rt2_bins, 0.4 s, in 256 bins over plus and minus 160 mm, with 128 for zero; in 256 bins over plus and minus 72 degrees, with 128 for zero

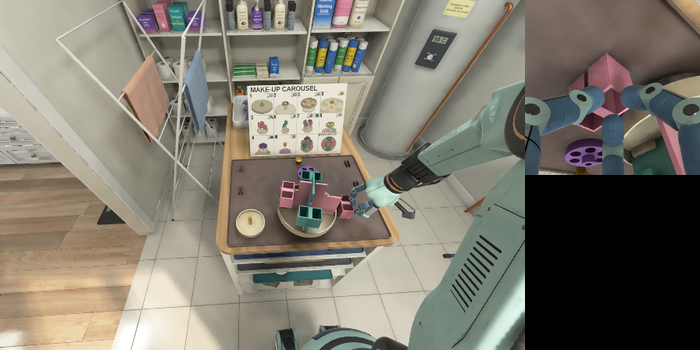R 392 -132 940, 14 25 -96, -14 96 23, 17, tips 0 -16 147, 14 8 147, -14 9 146. Base. Camera 49 205 1533, 64 -4 -76, -6 -100 0

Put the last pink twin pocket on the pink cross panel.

0 129 131 107 128 128 128 225 128 128 128 128 128 128 128 128 128 128 128 128
